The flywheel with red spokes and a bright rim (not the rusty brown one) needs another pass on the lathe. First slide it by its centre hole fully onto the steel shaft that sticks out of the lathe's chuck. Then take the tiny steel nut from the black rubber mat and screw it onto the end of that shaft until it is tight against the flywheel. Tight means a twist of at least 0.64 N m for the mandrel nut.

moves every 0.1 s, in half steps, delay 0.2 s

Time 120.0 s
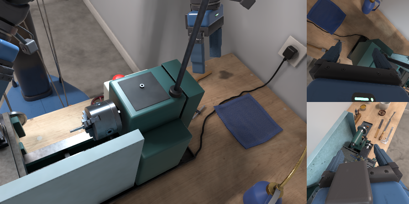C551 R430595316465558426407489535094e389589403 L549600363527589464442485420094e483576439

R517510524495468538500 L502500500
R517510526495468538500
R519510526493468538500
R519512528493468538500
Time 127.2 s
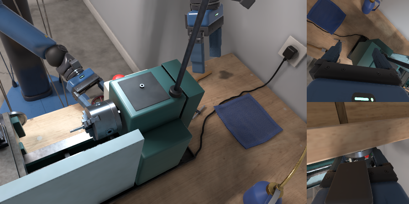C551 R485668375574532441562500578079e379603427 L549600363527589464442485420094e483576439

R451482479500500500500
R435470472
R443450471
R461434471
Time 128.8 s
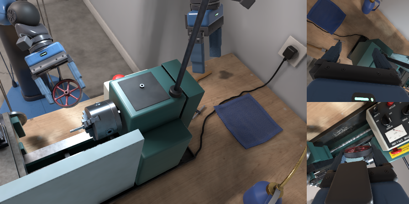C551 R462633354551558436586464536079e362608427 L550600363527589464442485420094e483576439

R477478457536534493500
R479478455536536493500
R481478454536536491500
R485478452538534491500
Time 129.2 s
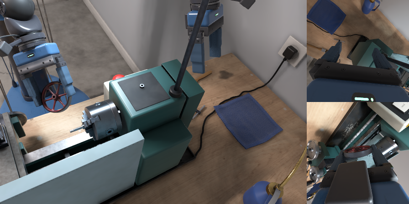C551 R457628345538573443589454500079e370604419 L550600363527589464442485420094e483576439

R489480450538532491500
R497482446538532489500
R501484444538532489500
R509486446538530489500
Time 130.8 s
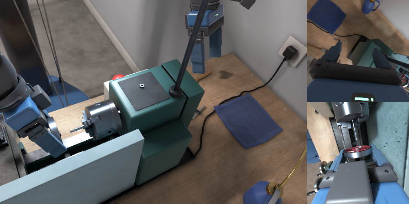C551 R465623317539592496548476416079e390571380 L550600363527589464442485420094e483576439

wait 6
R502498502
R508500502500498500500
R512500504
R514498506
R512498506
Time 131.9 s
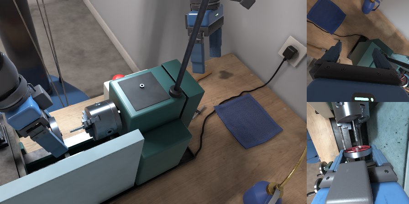C551 R466623317539592496549476416079e391569380 L550600363527589464442485420094e483576439

R510498504
hold
hold
hold
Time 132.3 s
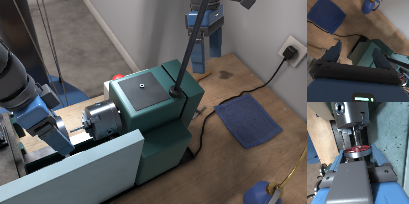C551 R469623318539592496549476417079e393568380 L550600363527589464442485420094e483576439

hold
hold
R498496500
hold
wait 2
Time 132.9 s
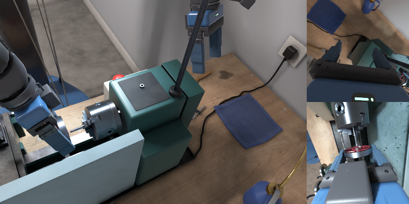C551 R469623318539592496549476416079e393568380 L550600363527589464442485420094e483576439

R502500502
R502500504502500500500
R504498504
R504498504
R504498504
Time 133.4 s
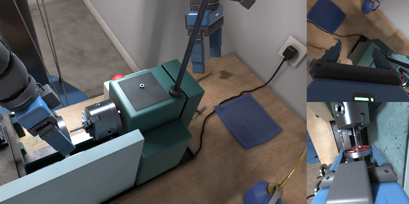C551 R469623318539592497549476416079e393567380 L550600363527589464442485420094e483576439

R502498504
hold
hold
hold
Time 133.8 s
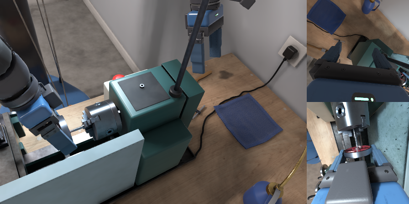C551 R470623319539592497549476416079e393567380 L549600363527589464442485420094e483576439

hold
R500498502
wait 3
R500496502
hold
hold
R502498502
hold
hold
R502498500
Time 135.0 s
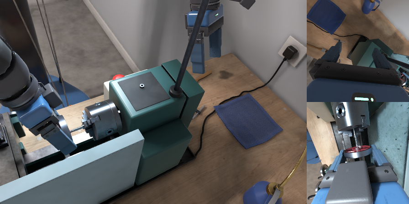C551 R470623319539592497549476416079e393567380 L549600363527589464442485420094e483576439

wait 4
R502500502
hold
hold
R500498504
hold
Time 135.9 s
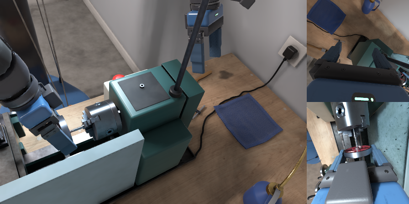C551 R470623319539592497549476416079e393567380 L549600363527589464442485420094e483576439

hold
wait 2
R500498504
hold
hold
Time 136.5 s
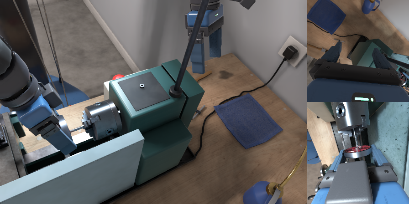C551 R470623319539592497549476416079e393568380 L549600363527589464442485420094e483576439

hold
hold
R502496502
hold
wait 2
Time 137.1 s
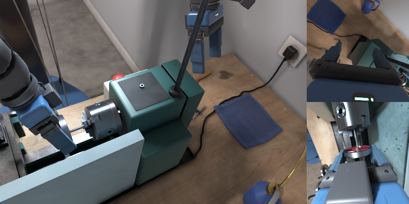C551 R469623319539592497549477416079e393568380 L549600363527589464442485420094e483576439

hold
hold
R502496500
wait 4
R502498500
hold
hold
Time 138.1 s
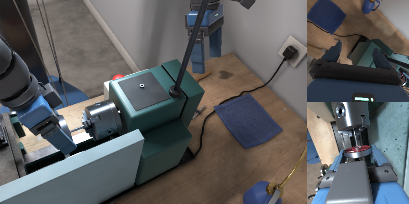C551 R470623319539592497549477416079e393567380 L549600363527589464442485420094e483576439

R502498500
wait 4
R502500500
hold
hold
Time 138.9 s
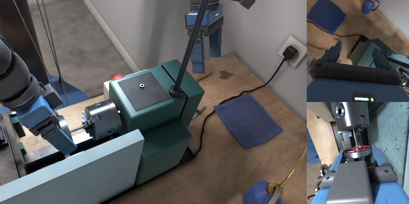C551 R470623318539592497549476416079e394567380 L549600363527589464442485420094e483576439

hold
hold
R500498502
hold
hold
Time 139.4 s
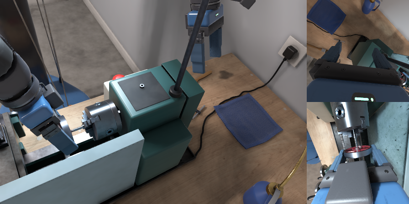C551 R470623319539592497549476416079e394567380 L550600363527589464442485420094e483576439

hold
R504498502500500500490
R508498506
R512498508
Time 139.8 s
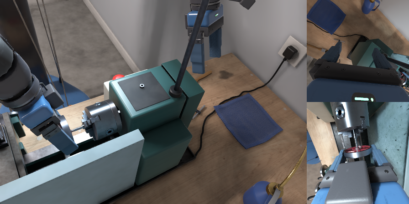C551 R471623319539592497549477416079e394566380 L549600363527589464442485420094e483576439

R514500508
R514498508
R514498508
R512498506
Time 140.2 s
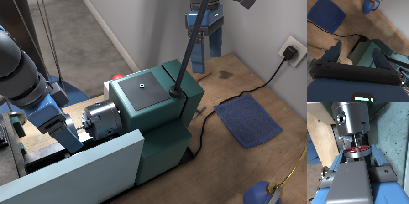C551 R473623321539592497549477416079e396565380 L549600363527589464442485420094e483576439

R510498506
R510500506
R508500504
R506500504
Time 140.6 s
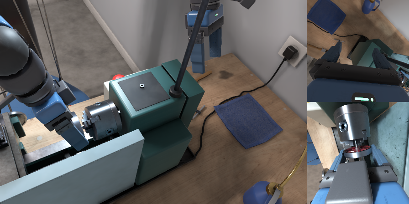C551 R476623322539592497549477416079e397564381 L550600363527589464442485420094e483576439

hold
R502500502
R500498500 L502500502
hold
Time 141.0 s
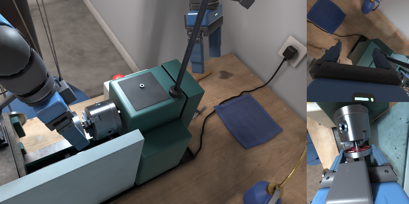C551 R476623322539592497549477416079e397563381 L549600363527589464442485420094e483576439

hold
hold
R500500500500500500515 L500500500
hold
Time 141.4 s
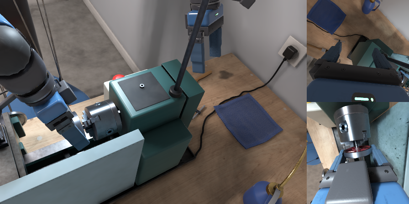C551 R476623322539592497549477416079e397564381 L549600363527589464442485420094e483576439

hold
hold
R498498502
R494486502
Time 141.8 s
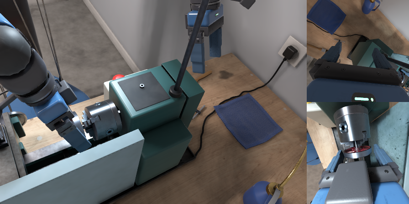C551 R476623322539592497549477416094e397563381 L550600363527589464442485420094e483576439

R488474502498500500500
R480458501494496502500
R474446503488490506500
R474446505478482511500
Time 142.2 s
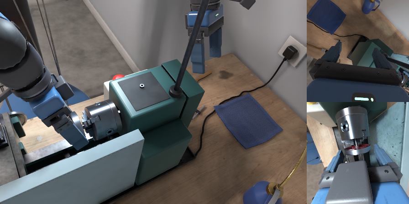C551 R473618322538592495551475417094e395568382 L550600363527589464442485420094e483576439

R478454509468476517500
R484460514462472517500
R492464516460472515500
R500470518460472513500
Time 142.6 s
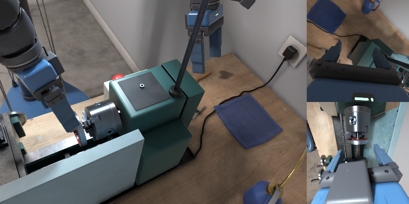C551 R468607324531593480566464434094e394575388 L550600363527589464442485420094e483576439

R508472518460472511500 L498498500
R515476520460474507500
R523480521458474505500
R531484521458472505500
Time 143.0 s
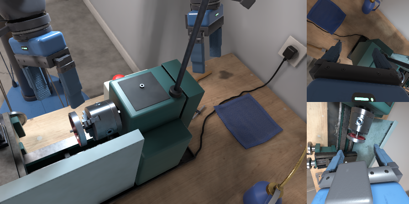C551 R470601328530586458581454463094e394582397 L549600363527589464442485420094e483576439

R537486521458472503500
R541488521458474503500
R543488521458474503500
R545488521458472501500
